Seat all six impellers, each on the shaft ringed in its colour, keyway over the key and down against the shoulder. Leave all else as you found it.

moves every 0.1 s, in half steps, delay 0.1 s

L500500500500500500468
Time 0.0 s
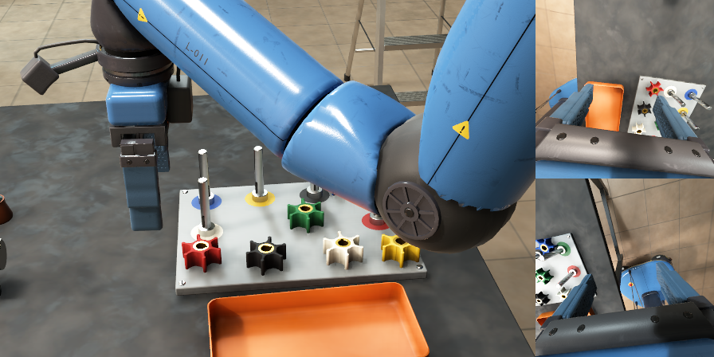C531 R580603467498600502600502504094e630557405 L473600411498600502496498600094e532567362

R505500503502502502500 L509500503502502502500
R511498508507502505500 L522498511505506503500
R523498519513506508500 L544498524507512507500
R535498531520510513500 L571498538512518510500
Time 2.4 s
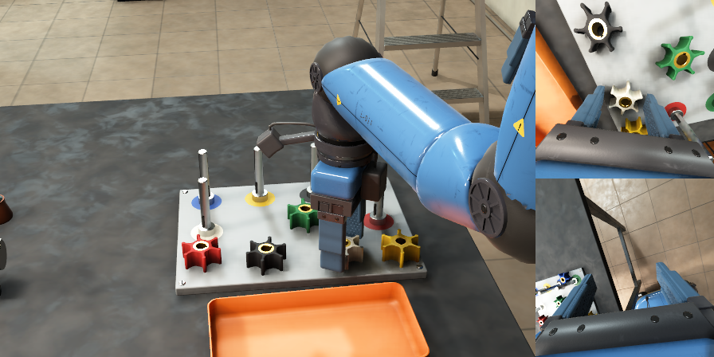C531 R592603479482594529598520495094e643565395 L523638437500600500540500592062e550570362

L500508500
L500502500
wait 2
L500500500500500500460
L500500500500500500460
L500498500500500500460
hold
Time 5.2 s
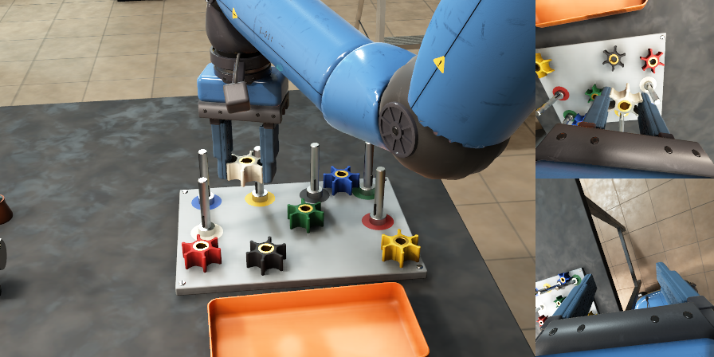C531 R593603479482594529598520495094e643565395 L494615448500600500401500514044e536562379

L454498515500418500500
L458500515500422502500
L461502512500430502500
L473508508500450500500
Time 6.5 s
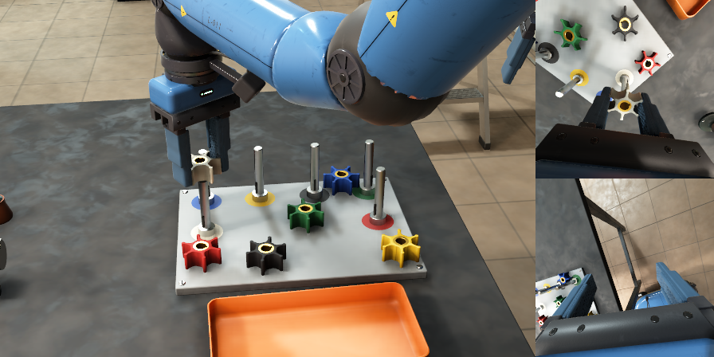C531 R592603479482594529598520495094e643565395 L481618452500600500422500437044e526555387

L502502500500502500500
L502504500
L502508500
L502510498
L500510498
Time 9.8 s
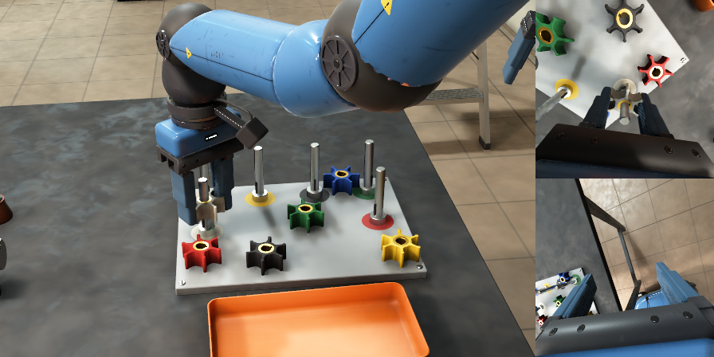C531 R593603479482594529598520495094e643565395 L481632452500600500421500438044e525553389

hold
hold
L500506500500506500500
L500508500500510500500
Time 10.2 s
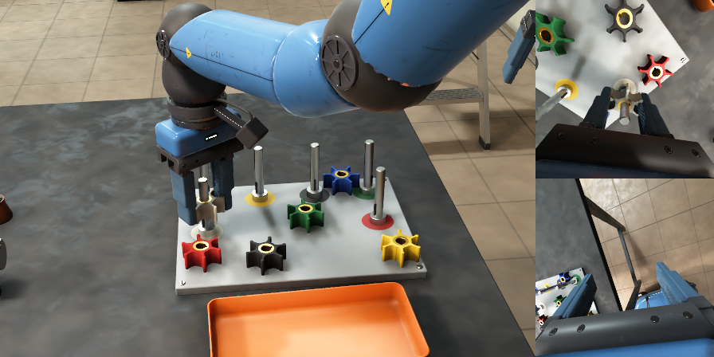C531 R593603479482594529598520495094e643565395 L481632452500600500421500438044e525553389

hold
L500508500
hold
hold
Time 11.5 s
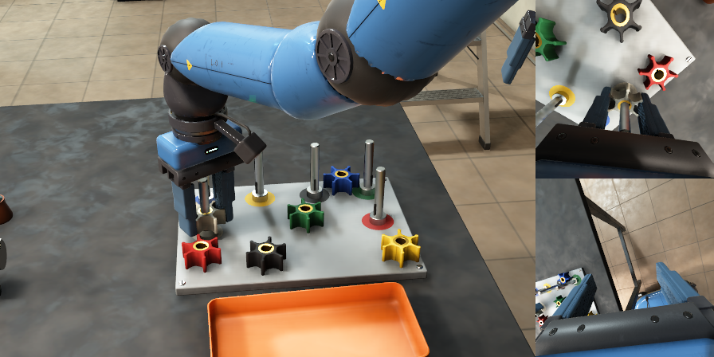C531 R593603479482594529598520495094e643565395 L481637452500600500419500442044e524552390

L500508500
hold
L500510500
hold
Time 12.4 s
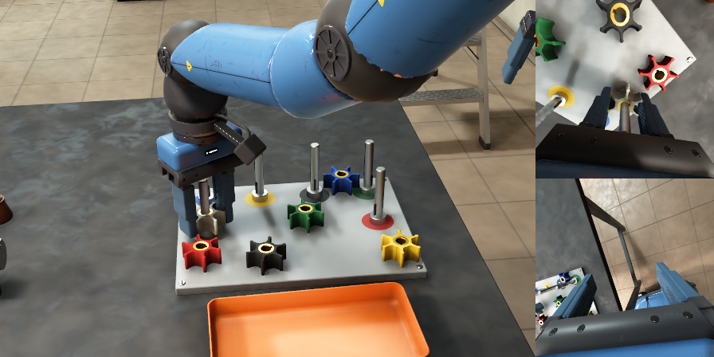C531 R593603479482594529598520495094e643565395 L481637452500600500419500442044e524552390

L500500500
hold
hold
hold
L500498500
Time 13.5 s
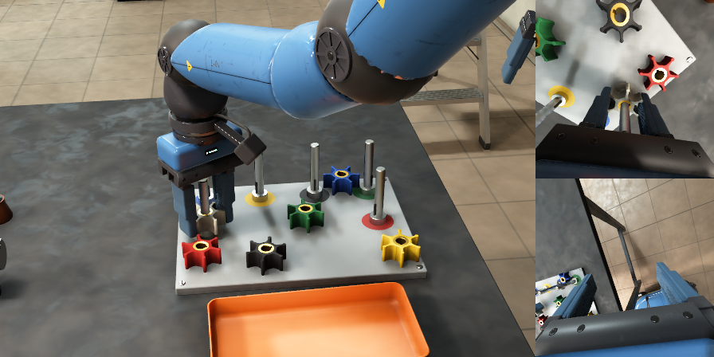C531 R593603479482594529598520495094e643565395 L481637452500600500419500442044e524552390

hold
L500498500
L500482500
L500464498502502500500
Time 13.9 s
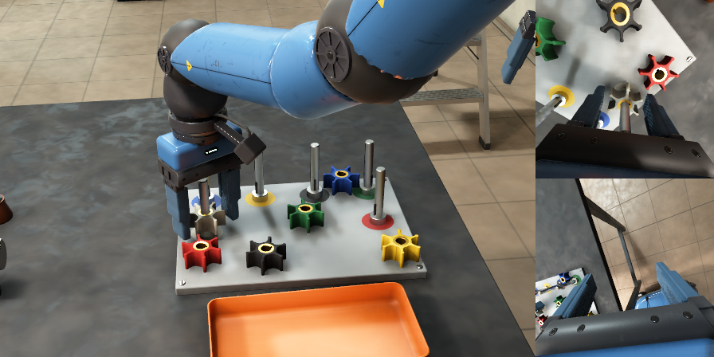C531 R592603479482594529598520495094e643565395 L481636452500600500419500442062e524552390

L500456488500510500500
L500456474500520500500
L499474452500536500500
L498498436498548498500
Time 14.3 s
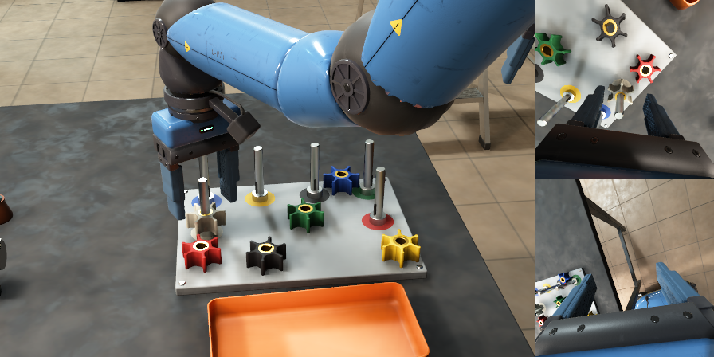C531 R593603479482594529598520495094e643565395 L481627449499600501413500451062e527556385

L499520443498544498500
L500530462500530500500
L501524480500516500500
hold
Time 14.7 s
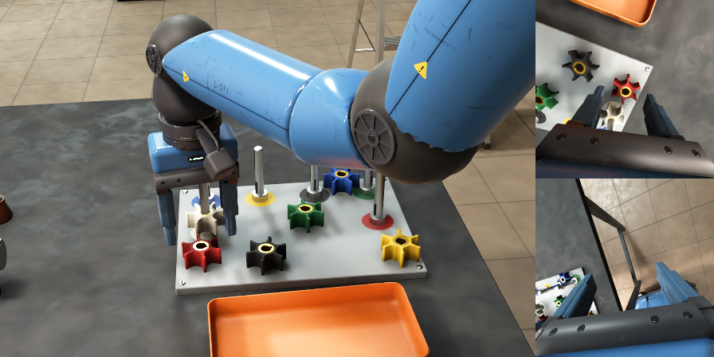C531 R592603479482594529598520495094e643565395 L481631438500600500403500478062e530562376

hold
hold
L500506498
L500516498
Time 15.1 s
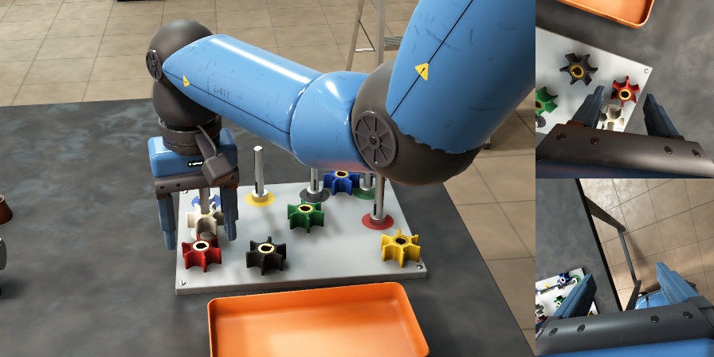C531 R593603479482594529598520495094e643565395 L481632438500600500402500479062e530562376

L500526500
L500530500
L500524500
L500516500
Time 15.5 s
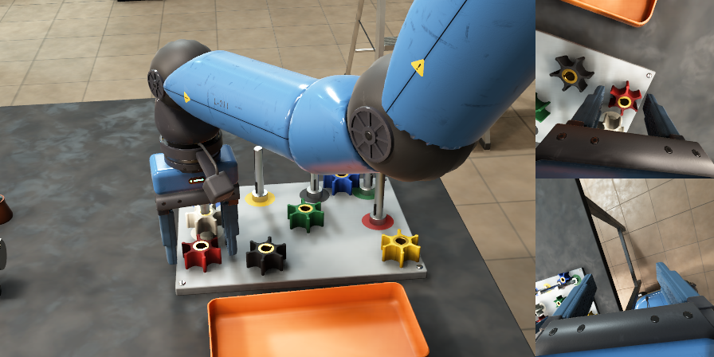C531 R592603479482594529598520495094e643565395 L480638437500600500402500479062e529561377

hold
hold
hold
L500500500
hold
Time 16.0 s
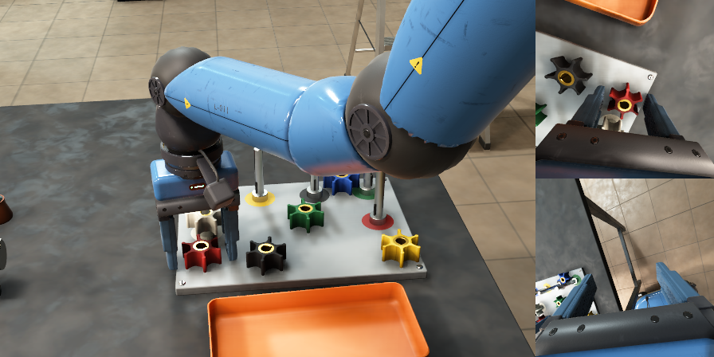C531 R593603479482594529598520495094e643565395 L480639437500600500402500478062e529561377

L500500500500500500460
L500500500500500500460
L500500500500500500460
hold
L502498498500500500460
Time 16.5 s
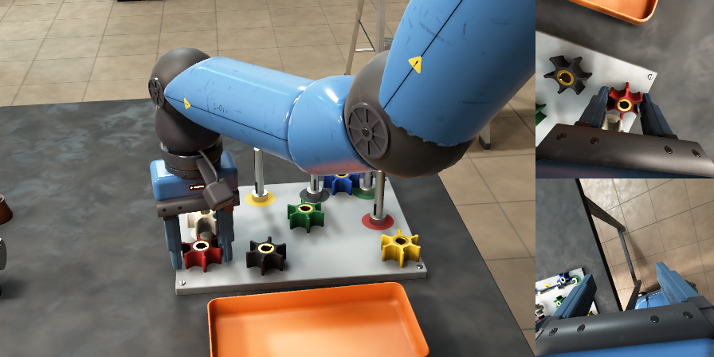C531 R592603479482594529598520495094e643565395 L480639438500600500402500478045e529561377

L500498498500500500490
L500496500500500500490
L502476502500502500490
L509450503500508500500
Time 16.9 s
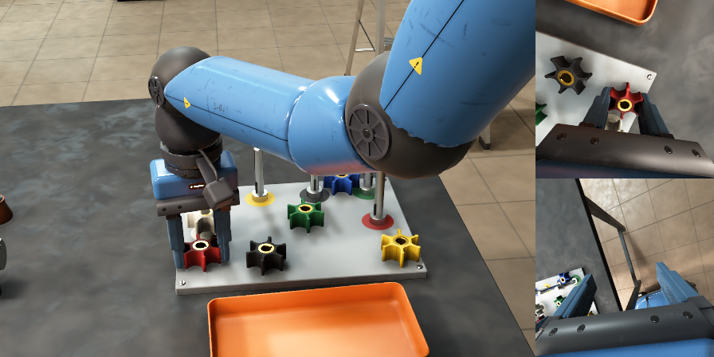C531 R592603479482594529598520495094e643565395 L480638437500600500402500479044e529561377

L521420507500524500500
L538402512498540500500
L555416518498560500500
L568440524500574500500
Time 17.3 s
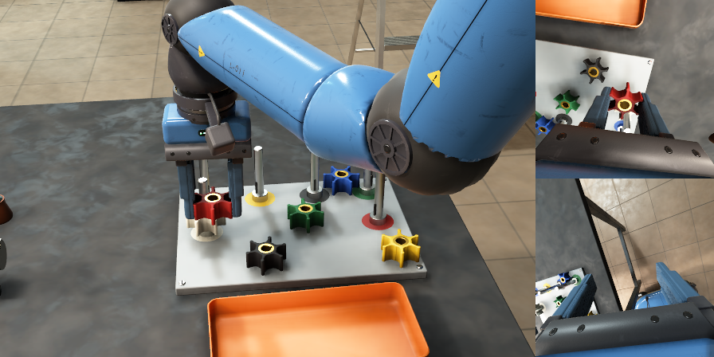C531 R592603479482594529598520495094e643565395 L486621440499600500400499502044e533563375

L575470525500580498500
L575492527498584498500
L575500527500584500500
L575500527500582500500
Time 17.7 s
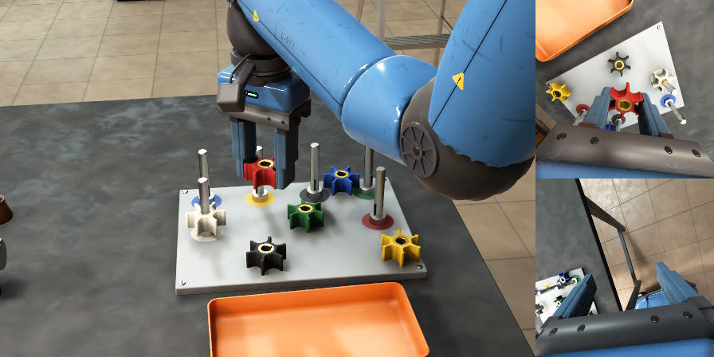C531 R593603479482594529598520495094e643565395 L503615445500600499420500560044e539565375

L577500525500582500500
L577498525500582500500
L575498527500582498500
L573500527500582498500
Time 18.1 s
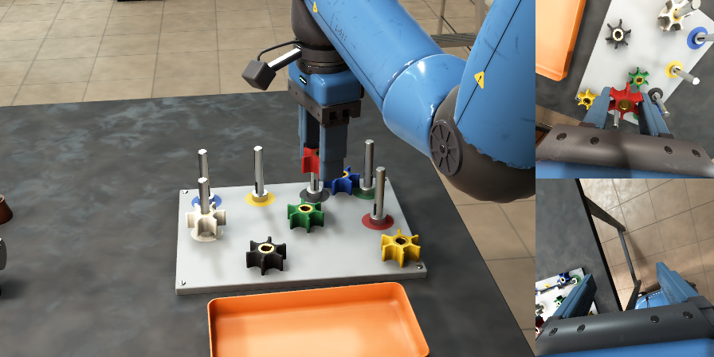C531 R593603479482594529598520495094e643565395 L520615451499600500470500596044e545566375

L568500524500576500500
L562502521502568500500
L545508515502550498500
L528514510500530498500
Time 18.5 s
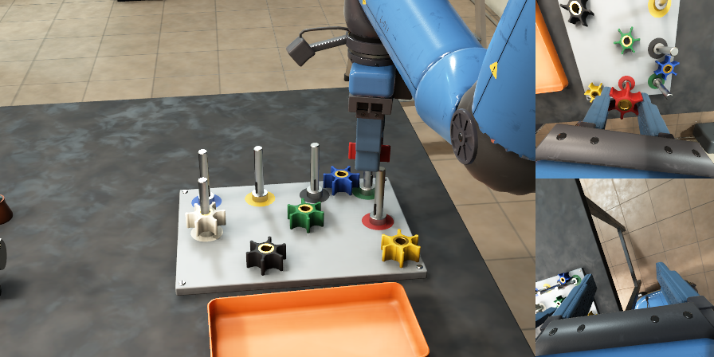C531 R593603479482594529598520495094e643565395 L534616456499600500525500597044e550565377

L513510504500514500500
hold
hold
hold
L500500500
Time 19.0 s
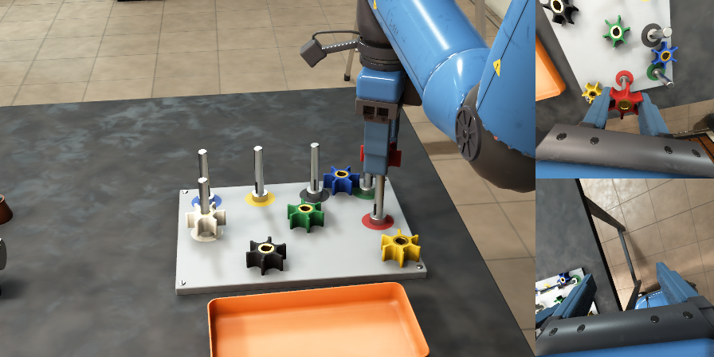C531 R592603479482594529598520495094e643565395 L536618457500600500534500594044e551565378

L502504500
L502506500
L500508498
L500508498
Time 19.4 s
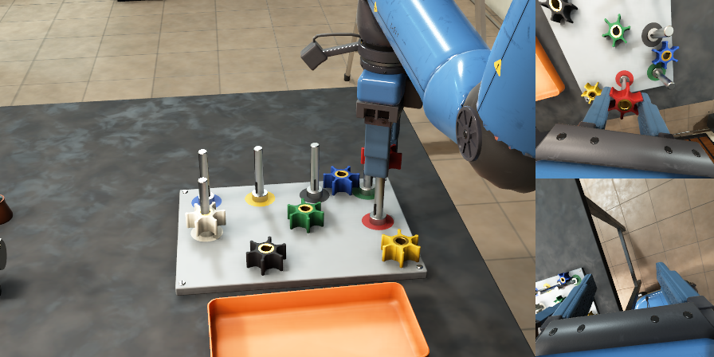C531 R593603479482594529598520495094e643565395 L537619457500600500534500594044e551565378

L500510500
L500510500
L498512500
L498510500
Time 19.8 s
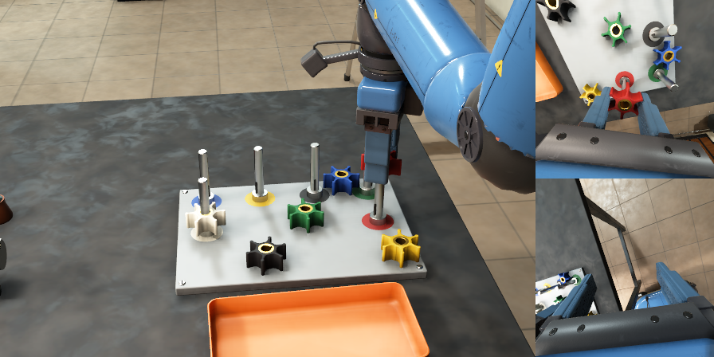C531 R593603479482594529598520495094e643565395 L537621456500600500534500594044e551565378

L498510500
L498510500500500500500
L498510500
L498510500
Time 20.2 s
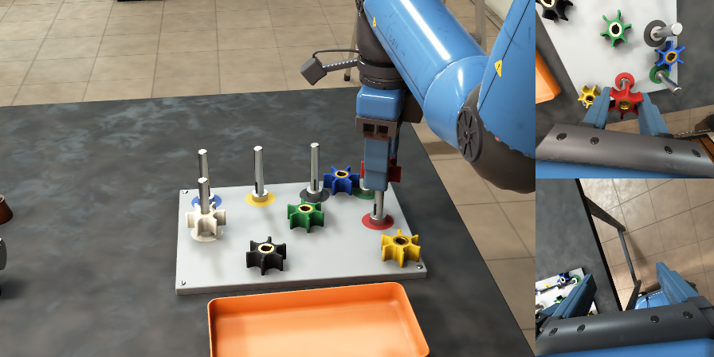C531 R593603479482594529598520495094e643565395 L537623456500600500534500594044e551565378

L498510500
L498510500
L498510500
L498510500
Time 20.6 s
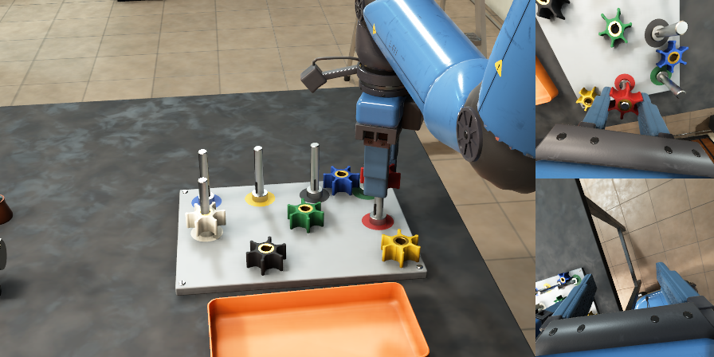C531 R593603479482594529598520495094e643565395 L537626456500600500534500594044e551565378

L498510500
L498510500
L498510500
L498510500
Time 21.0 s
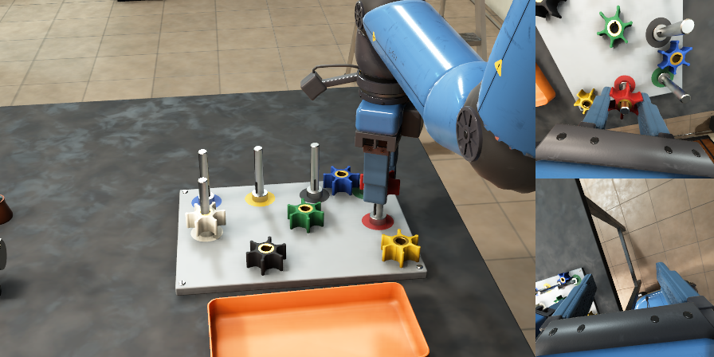C531 R593603479482594529598520495094e643565395 L537628456500600500534500594044e551565378

L498510500
L498510500
L498510500
L498510500
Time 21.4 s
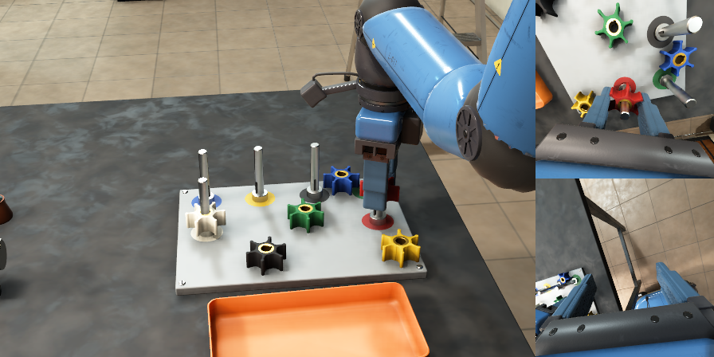C531 R593603479482594529598520495094e643565395 L537631456500600500534500594044e551565378

L498510500
L498510500
L498510500
L498510500
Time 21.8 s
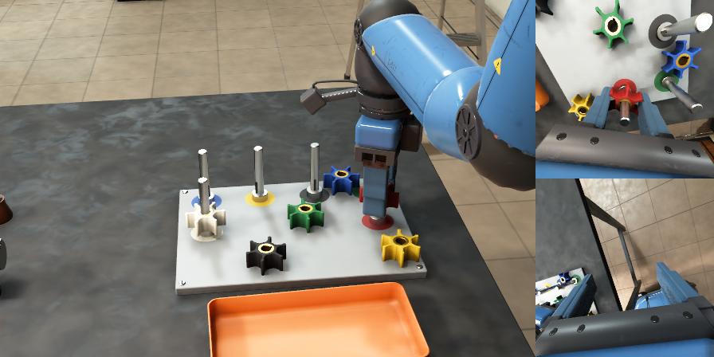C531 R593603479482594529598520495094e643565395 L537633456500600500534500594044e550565378

L498510500
L498510500
L498510500
L498510500
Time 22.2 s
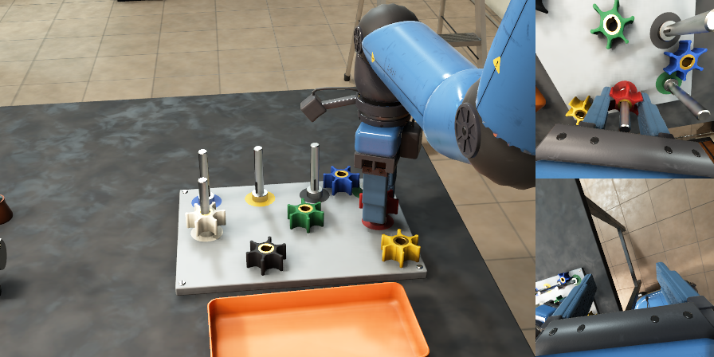C531 R593603479482594529598520495094e643565395 L537635456500600500534500594044e550565379

L498510500
L498506500
L498504500
hold
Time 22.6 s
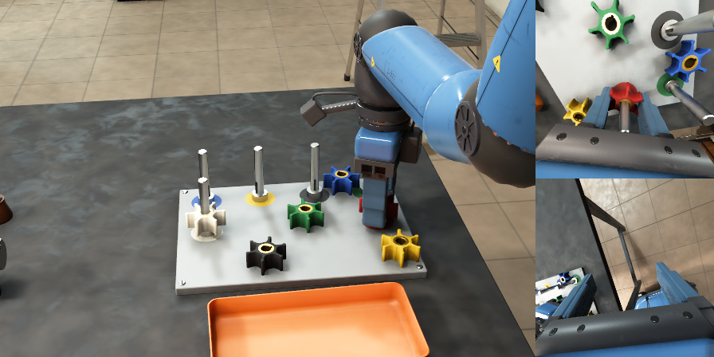C531 R593603479482594529598520495094e643565395 L537637456500600500534500594044e550565379

hold
L498500500
hold
hold
hold
L500500500
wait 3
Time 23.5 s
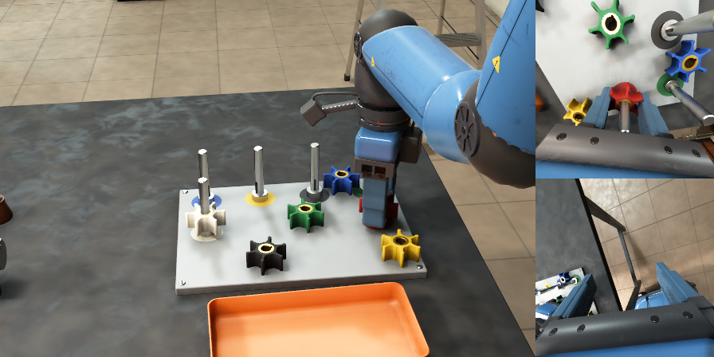C531 R592603479482594529598520495094e643565395 L537637456500600500534500594044e550565379

hold
hold
hold
hold
L500500500500500500510
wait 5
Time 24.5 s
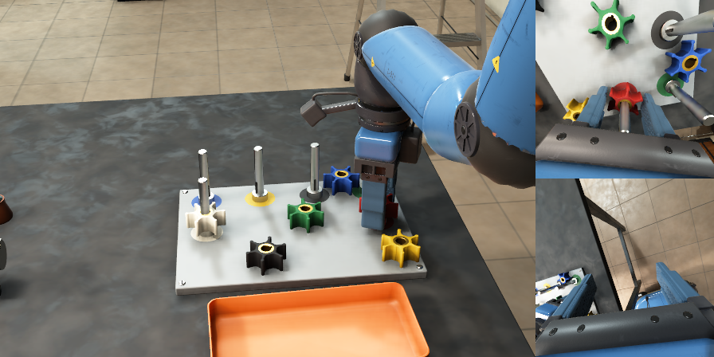C531 R593603479482594529598520495094e643565395 L537637457500600500534500594054e550565379

L500496500
L500482500
L500462498
L499432494500494500500
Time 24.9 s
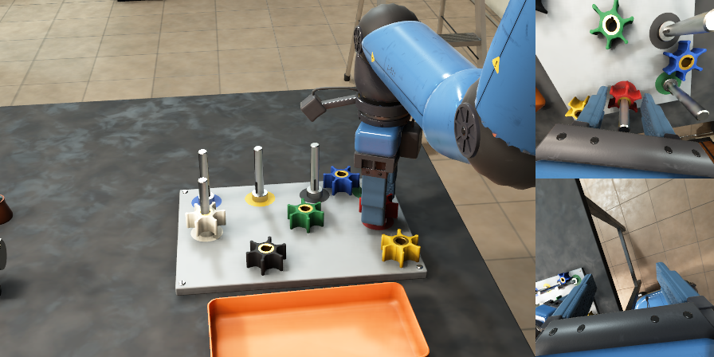C531 R593603479482594529598520495094e643565395 L537634457500600500534500594054e550565379

L502406488500486500500
L506406475500470500500
L510422462500454500500
L511462452498442500500
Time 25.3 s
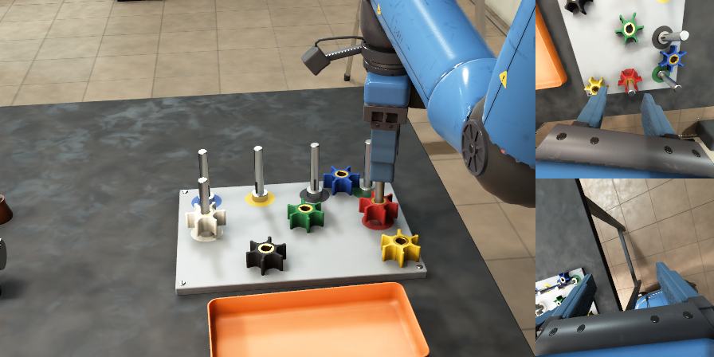C531 R592603479482594529598520495094e643565395 L537615453500600501518499598054e551566375

L512508448498436498500
L512554450500438498500
L511584456500444500500
L509580466498460500500
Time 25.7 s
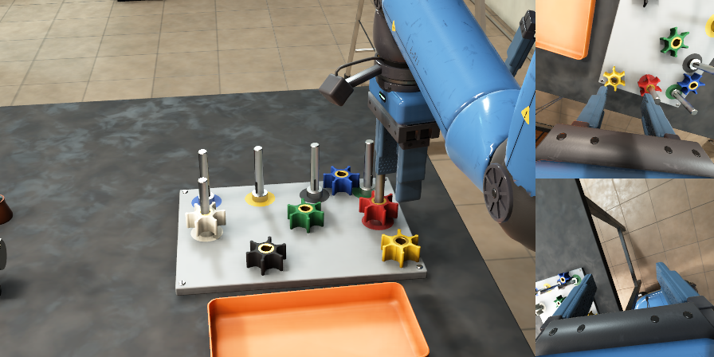C531 R593603479482594529598520495094e643565395 L540620442500600501472499596054e553570365

L505558479500476500500
L502532490500488500500
hold
hold
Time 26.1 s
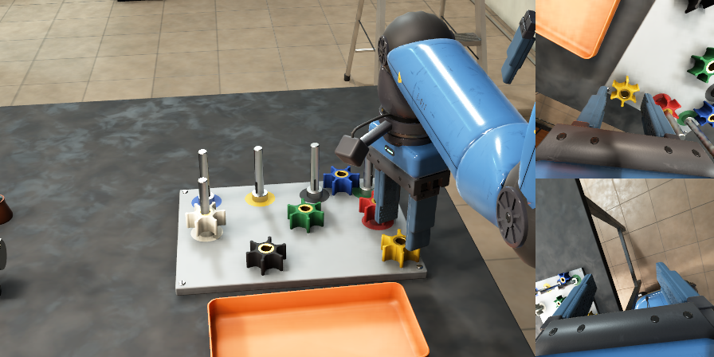C531 R592603479482594529598520495094e643565395 L541631438500600500456500590054e554571359

hold
hold
L500508500
L500520500
L500528500
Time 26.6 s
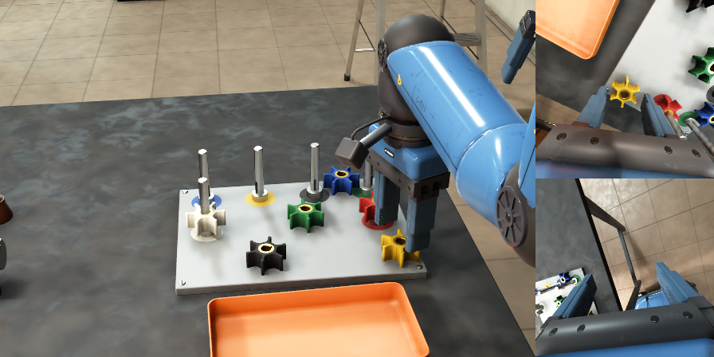C531 R593603479482594529598520495094e643565395 L541633438500600500456500590054e554571359

L500532500
L500526500
L500516500
hold
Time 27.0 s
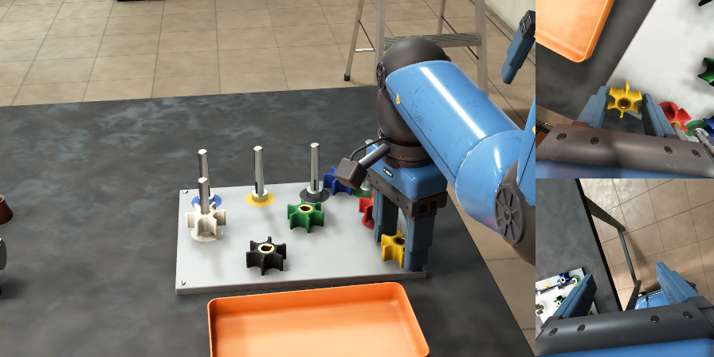C531 R593603479482594529598520495094e643565395 L541639438500600500457500590054e554571360

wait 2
L500500498500500500460
L500500500500500500460
L500500500500500500460
hold
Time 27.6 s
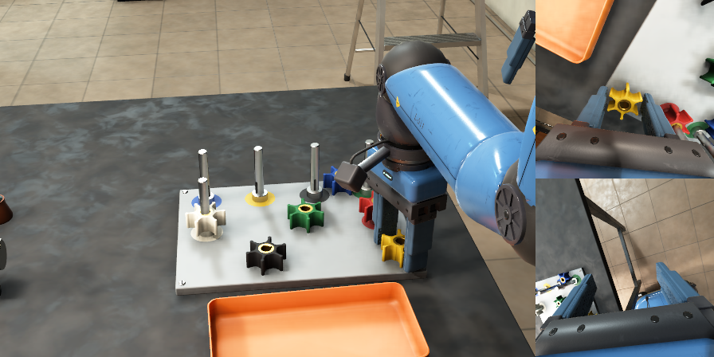C531 R593603479482594529598520495094e643565395 L541639438500600500457500590054e554571359

hold
L500500500500500500460
L500500500500500500490
L500498500500500500490
L498486500500500500490
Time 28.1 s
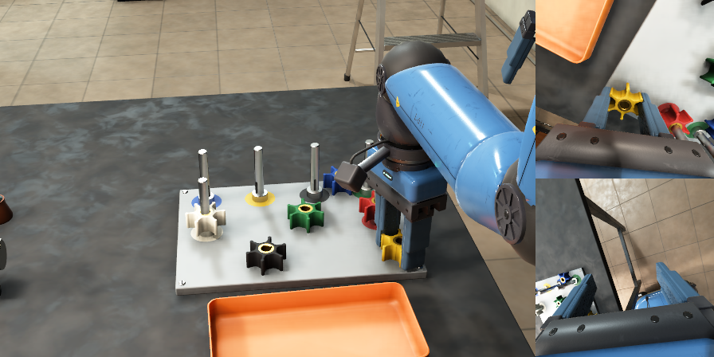C531 R593603479482594529598520495094e643565395 L541639438500600500457500590044e554571360

L494464503502502500500
L480434515500508500500
L460406532500516500500
L435408553500528500500
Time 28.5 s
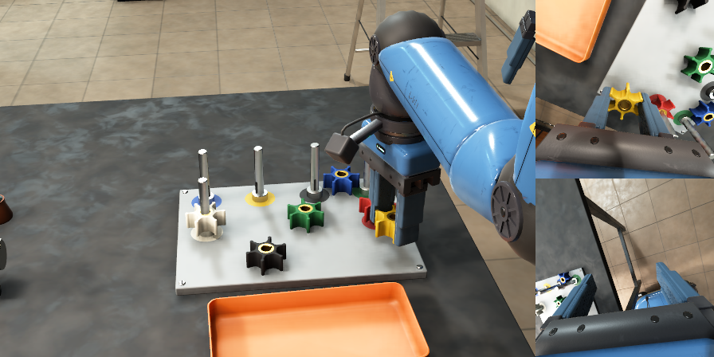C531 R593603479482594529598520495094e643565395 L538629440500600500461500592044e553571360

L413436568498538500500
L401466578498542500500
L395486583500542502500
L399496578502542502500
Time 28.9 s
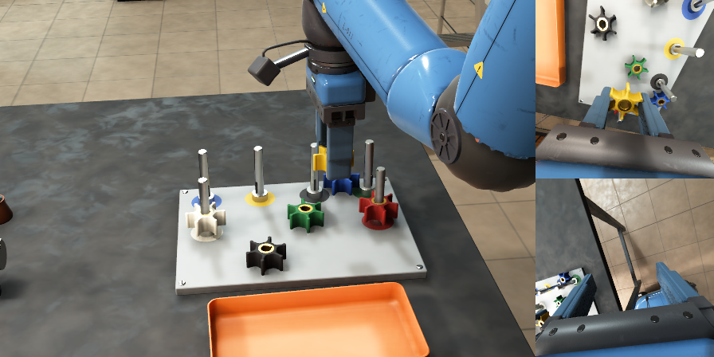C531 R593603479482594529598520495094e643565395 L519617456500600499488501599044e545565378

L406498573502540502500
L426500558502532502500
L451504538502522502500
L475506520502512502500
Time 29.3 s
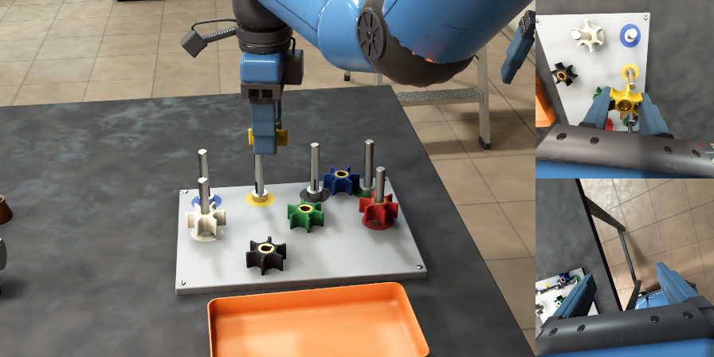C531 R592603479482594529598520495094e643565395 L500617470500600500515500599044e533551396

L489504508
L498500502500500500500
hold
hold
